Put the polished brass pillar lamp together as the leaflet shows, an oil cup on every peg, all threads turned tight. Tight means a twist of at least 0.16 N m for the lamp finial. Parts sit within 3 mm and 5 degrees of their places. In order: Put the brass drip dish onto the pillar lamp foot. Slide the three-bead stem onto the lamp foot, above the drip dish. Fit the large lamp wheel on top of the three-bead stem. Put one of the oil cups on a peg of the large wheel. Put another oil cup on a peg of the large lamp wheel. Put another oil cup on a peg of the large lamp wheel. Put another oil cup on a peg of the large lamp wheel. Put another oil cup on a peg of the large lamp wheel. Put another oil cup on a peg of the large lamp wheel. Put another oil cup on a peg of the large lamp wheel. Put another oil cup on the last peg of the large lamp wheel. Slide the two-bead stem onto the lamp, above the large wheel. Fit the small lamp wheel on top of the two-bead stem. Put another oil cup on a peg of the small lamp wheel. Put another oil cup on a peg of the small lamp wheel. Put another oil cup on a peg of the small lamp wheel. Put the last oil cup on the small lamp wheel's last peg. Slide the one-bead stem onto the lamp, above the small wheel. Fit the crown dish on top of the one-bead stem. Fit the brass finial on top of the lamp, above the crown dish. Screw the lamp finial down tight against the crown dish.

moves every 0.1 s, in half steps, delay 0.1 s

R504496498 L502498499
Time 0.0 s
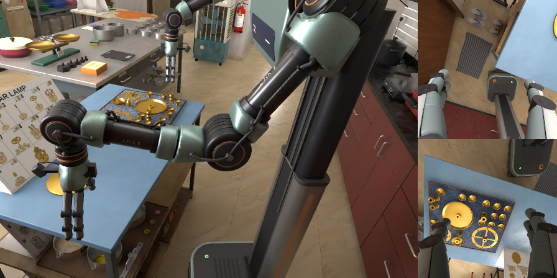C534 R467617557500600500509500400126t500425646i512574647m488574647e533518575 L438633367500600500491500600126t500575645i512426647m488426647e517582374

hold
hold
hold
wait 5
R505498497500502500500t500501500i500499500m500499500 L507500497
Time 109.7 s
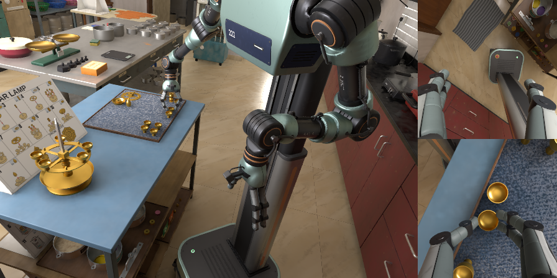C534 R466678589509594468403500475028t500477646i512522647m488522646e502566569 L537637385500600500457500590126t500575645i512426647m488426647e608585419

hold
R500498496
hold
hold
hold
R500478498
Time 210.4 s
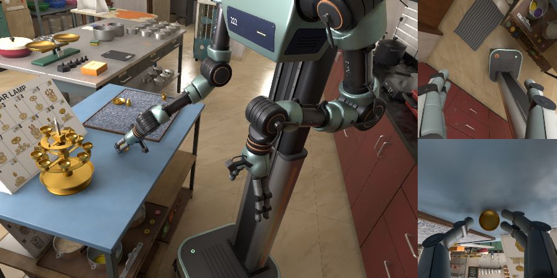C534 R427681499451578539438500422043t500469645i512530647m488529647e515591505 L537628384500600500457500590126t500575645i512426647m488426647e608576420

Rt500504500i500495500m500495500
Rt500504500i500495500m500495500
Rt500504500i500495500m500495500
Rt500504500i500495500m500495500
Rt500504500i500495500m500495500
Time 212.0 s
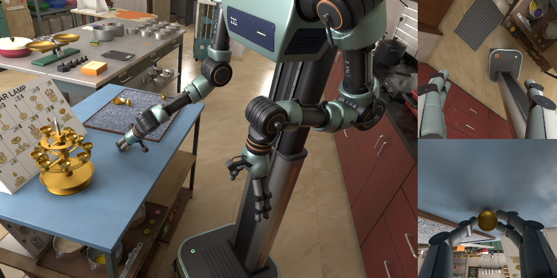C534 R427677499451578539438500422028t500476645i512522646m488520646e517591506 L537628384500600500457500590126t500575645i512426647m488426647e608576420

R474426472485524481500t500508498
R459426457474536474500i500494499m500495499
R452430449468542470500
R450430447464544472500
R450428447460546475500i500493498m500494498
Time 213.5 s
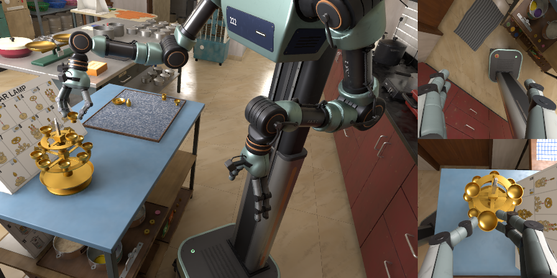C534 R394623459489588454403500522027t500476645i512522646m488520646e475579514 L537628384500600500457500590126t500575645i512426647m488426647e608576420

R498526494496504502500
hold
hold
R502498502
R502500502498500498500
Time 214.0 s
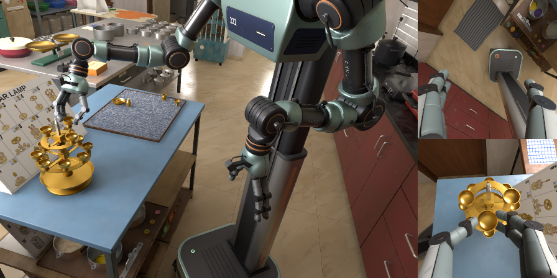C534 R394628457487587452403500525027t500476645i512522646m488520646e476580513 L537628384500600500457500590126t500575645i512426647m488426647e608576420

R496506500497500490500
R492512499497500482500
R496516498497500484500
R500514498499500492500
R502512500
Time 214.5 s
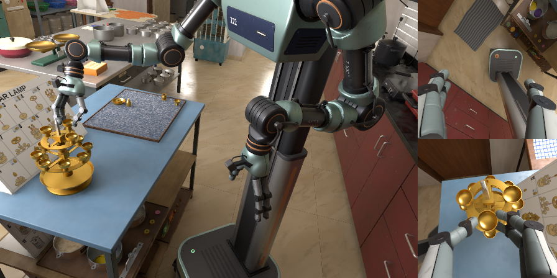C534 R392631457496586450404511525027t500476645i512522646m488520646e470577511 L536628384500600500457500590126t500575645i512426647m488426647e608576420

R504510502
R504506502
hold
hold
hold
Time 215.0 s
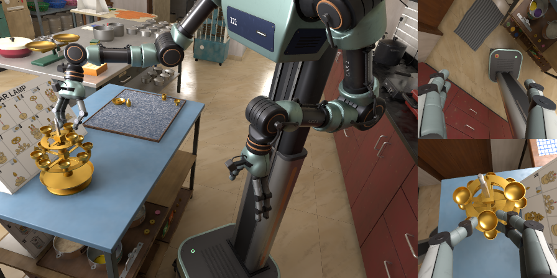C534 R393633457497587450404511525027t500476645i512522646m488520646e470577510 L537628384500600500457500590126t500575645i512426647m488426647e608576420

R502498500500498500500t500504499i500496499m500498500
R502498500500496500500t500500501i500500501m500500501
R502496500500496500500t500498500i500502500m500501500
R502492500500496500500t500497500i500503500m500502500
R502470504500500500500t500496499i500504499m500504499
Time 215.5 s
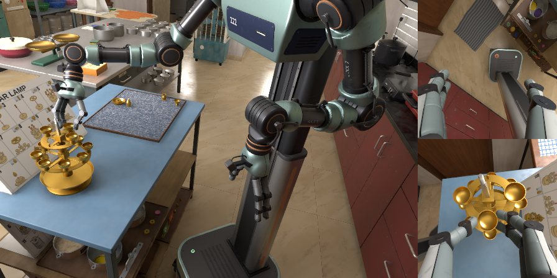C534 R393633457498587450403511523031t500474646i512523647m488521647e469576510 L537628384500600500457500590126t500575645i512426647m488426647e608576420

R505452514500502502500t500494500i500507500m500509500
R515472545502492504500
R523504577505478508500t500497500m500506500
R527526602505468510500
R530536614505464510500
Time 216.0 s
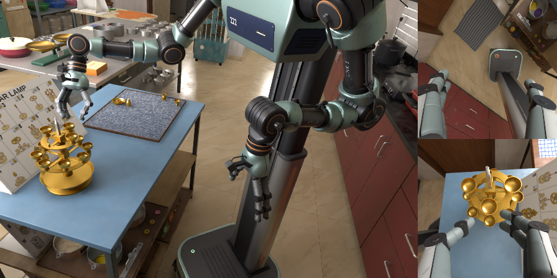C534 R396629469499588452401506513045t500468646i512530647m488530647e473576523 L537628384500600500457500590126t500575645i512426647m488426647e608576420

R534538622505462510500
R536538622507460512500
R538536620507460512500
R540536620505460512500
R544534621505460512500
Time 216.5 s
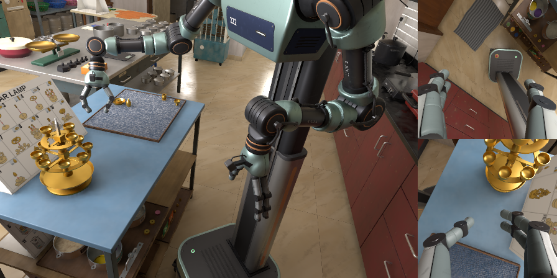C534 R405640503507590458403496476045t500468645i512530647m488531647e478571544 L537628385500600500457500590126t500575645i512426647m488426647e608576419

R546532619507460512500
R548530617507460510500
R552528617507458510500
R556526617507458510500
R560524616507456510500
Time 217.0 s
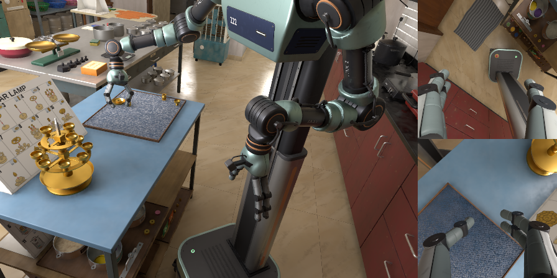C534 R418649536512593467420489441045t500468645i512531647m488531647e485563558 L537628385500600500457500590126t500575645i512426647m488426647e608576419

R564522612507456510500
R568520612507456510500
R569518610507454508500
R573516607509452507500
R575514605509452507500
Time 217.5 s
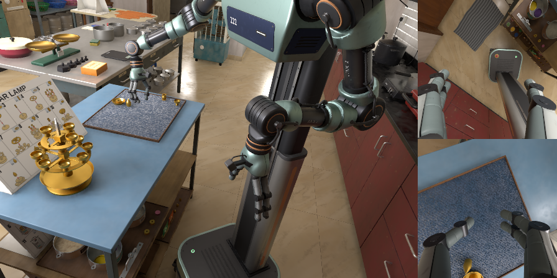C534 R436655568516596478453488413045t500468645i512531647m488531647e492554569 L537628385500600500457500590126t500575645i512426647m488426647e608576419

R577512605508452505500
R577510601508452503500
R579510601510452501500
R581508599510450499500
R579506595510450499500
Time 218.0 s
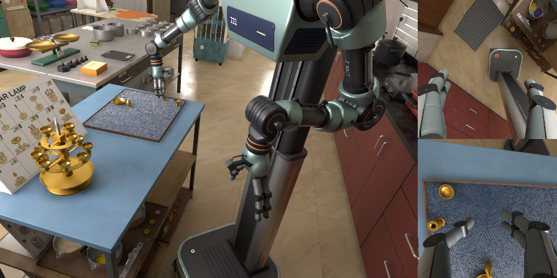C534 R457659597519598494497495400045t500468645i512531647m488531647e499547575 L537628385500600500457500590126t500575645i512426647m488426647e608576419

R567504580508458499500
R554504559506468500500
R528502530504482500500
R509500509
hold
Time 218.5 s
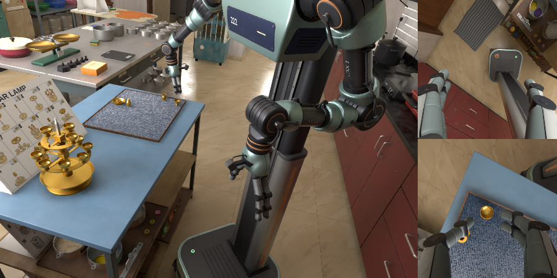C534 R471661614519598505526500404046t500468645i512531647m488531647e503546576 L537628385500600500457500590126t500575645i512426647m488426647e608576419

hold
hold
R502496496
R502496494
hold
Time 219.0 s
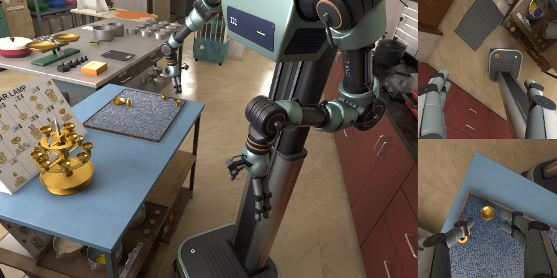C534 R471661613520598505526500403046t500468645i512531647m488531647e503546577 L537628385500600500457500590126t500575645i512426647m488426647e608576419

hold
hold
R500502498 L500504498
R500516498e498520498 L500518498e498518502
R502530498e500534500 L502532498e498536502
R502536498e500538502 L502538498e500542500
